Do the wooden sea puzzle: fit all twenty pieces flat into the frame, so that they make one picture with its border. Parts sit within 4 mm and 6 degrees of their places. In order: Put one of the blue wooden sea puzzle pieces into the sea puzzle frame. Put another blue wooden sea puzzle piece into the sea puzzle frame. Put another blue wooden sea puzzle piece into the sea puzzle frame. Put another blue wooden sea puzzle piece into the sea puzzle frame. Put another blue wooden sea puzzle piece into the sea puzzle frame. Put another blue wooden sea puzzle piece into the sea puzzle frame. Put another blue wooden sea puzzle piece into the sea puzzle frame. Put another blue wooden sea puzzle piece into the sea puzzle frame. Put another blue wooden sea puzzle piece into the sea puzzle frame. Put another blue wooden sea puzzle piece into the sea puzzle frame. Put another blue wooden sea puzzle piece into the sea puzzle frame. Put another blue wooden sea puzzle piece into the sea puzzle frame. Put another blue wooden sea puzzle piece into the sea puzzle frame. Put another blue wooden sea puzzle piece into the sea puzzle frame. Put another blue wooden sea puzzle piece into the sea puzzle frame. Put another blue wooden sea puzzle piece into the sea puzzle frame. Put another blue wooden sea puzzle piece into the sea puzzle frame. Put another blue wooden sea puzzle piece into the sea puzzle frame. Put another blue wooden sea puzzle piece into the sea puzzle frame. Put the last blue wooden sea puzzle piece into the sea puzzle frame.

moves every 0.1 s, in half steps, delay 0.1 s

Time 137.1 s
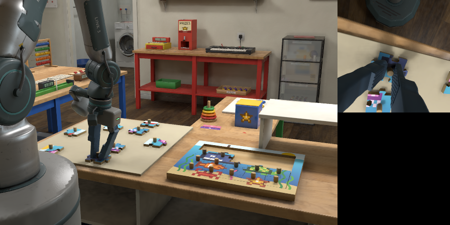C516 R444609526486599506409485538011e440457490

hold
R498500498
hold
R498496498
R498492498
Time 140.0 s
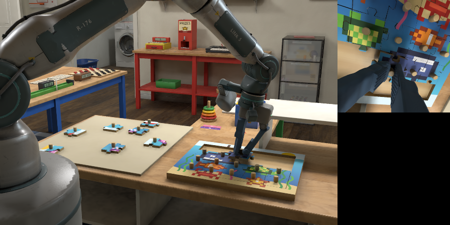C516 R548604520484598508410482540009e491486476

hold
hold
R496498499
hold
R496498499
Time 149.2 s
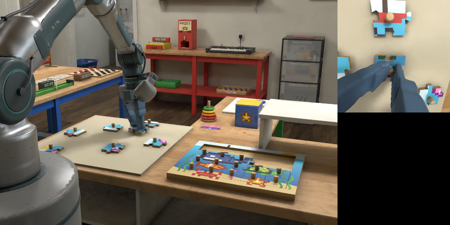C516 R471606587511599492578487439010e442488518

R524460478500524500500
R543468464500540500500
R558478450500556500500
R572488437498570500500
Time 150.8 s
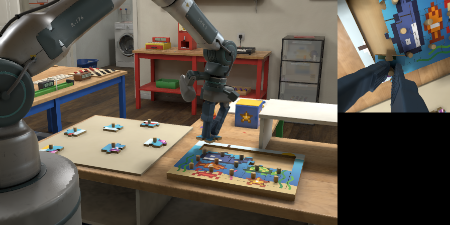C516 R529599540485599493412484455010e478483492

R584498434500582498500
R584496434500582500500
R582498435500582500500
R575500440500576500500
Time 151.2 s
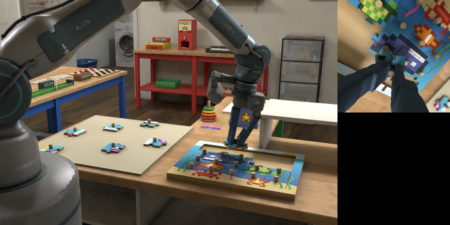C516 R546599526483598502402483512010e488486481

R564504449500566498500
R549510460500550498500
R535518472502536498500
R519522483502520498500
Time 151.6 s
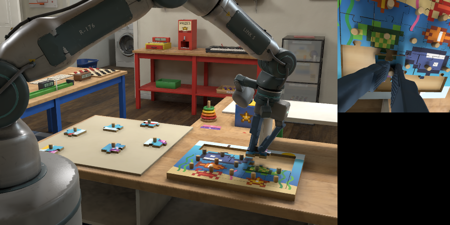C516 R558600517485598509415482549010e495489473

R506522490500510498500
R499514496
hold
hold
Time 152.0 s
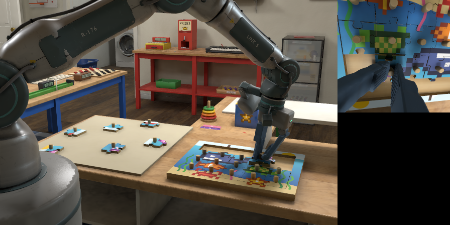C516 R561605515486599510420483558010e497492472

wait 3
R496496501
R494496501
hold
hold
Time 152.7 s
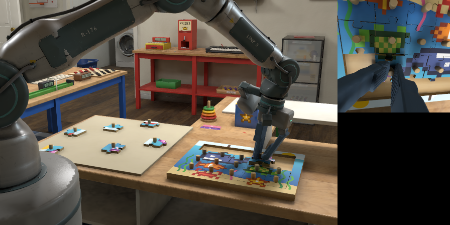C516 R561605515486599510420483557010e497491472

hold
R500498500
R500500498
R500502498
R498502498
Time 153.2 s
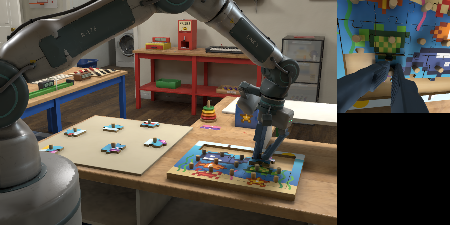C516 R561605515486599510420483557010e497492472

R498502500
R498502500
hold
hold
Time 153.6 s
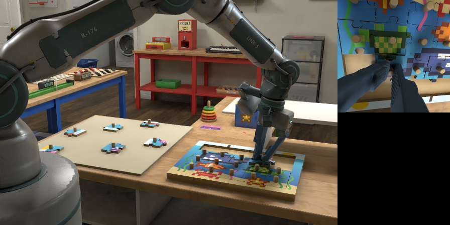C516 R561606515486599510420483558010e497492472

R496500499502502498500
R496498499
hold
hold
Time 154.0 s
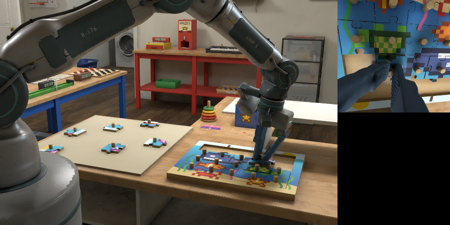C516 R561606515487599510420484558010e497492472

R498500500
R498500500500500500500
hold
hold
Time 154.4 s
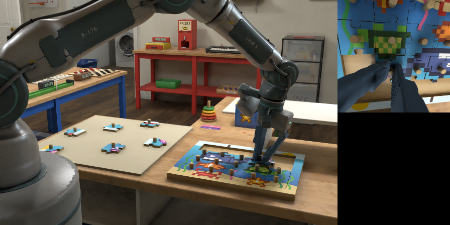C516 R561606515487599511420483558010e497492472

R498496498
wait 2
R496500499500498500500
R496504499
R496504501
R498500500500500500510
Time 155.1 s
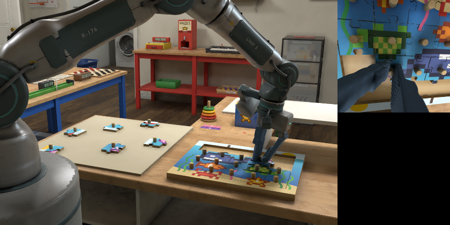C516 R561607515487599510420483557010e497492473

hold
R498498498
hold
R496494499
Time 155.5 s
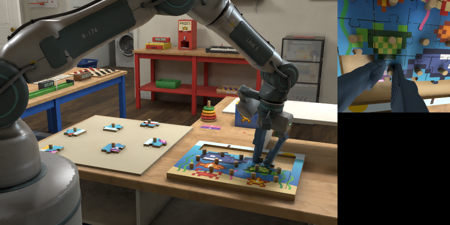C516 R561608515487599510420483557020e497493473

R496478499
R494460501500498500500
R484458504500488500500
R467468507500474500500
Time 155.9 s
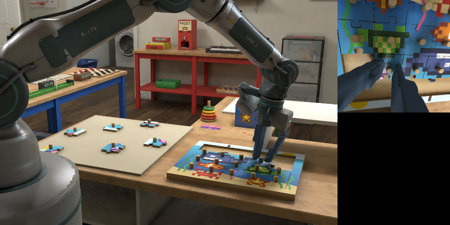C516 R560604515487599510420483557020e496491472

R443480513500454500500
R424486517500438500500
R410492520500426500500
R403494524498418500500
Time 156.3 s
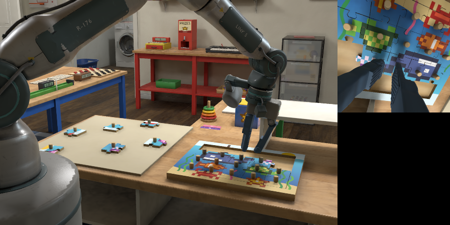C516 R551600518485599506406483531020e491484475

R399496525498414500500
R397496525500412500500
R397496525500414500500
R399496525498414500500
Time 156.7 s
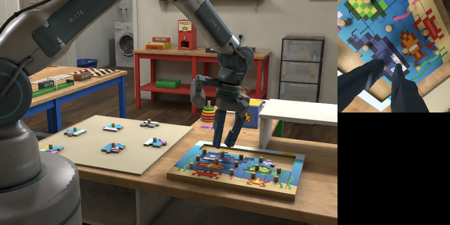C516 R531600523485599496405485472020e481476481

R399498525498414500500
R401498524500414502500
R399496525500414502500
R401496526500416500500
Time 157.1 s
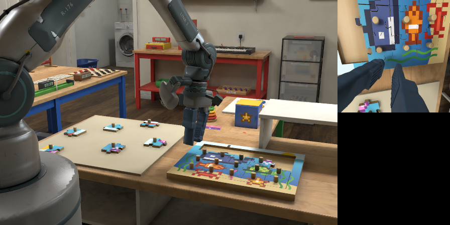C516 R510600529491599488439485422020e469470487

R399496527500416500500
R399498527500414502500
R402496528500414502500
R402498528500414502500
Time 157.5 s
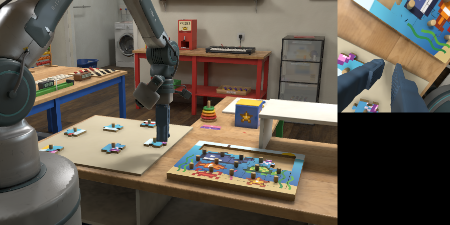C516 R490599534500599485495485401020e455465492

R402496528502414500500
R401498526502416502500
R409498524500424502500
R423502521500434502500
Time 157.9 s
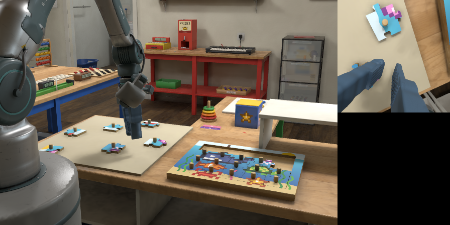C516 R470599541509599488553485416020e442461494

R440508517500450502500
R458510512500464502500
R477514505500480502500
R490512500
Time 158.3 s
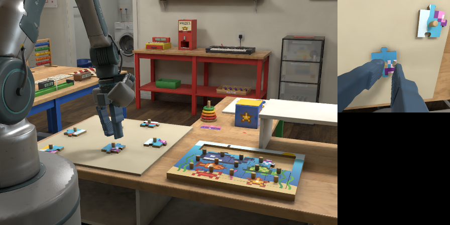C516 R457601545512599492581485443020e434461497

R498508498500498500500
hold
hold
hold
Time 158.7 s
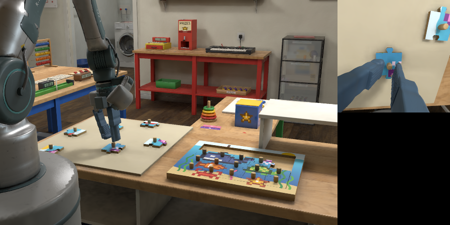C516 R455603545512599492583485446020e433462498

hold
R502498498
R503498495
hold
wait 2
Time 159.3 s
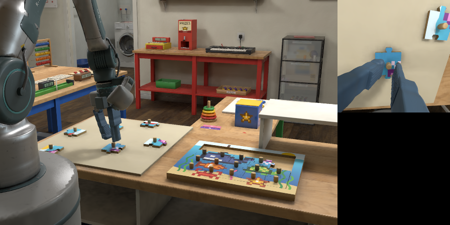C516 R456603545512599492583485446020e434462498

R502512500502500502500
R500524500
R500526498
R498518498
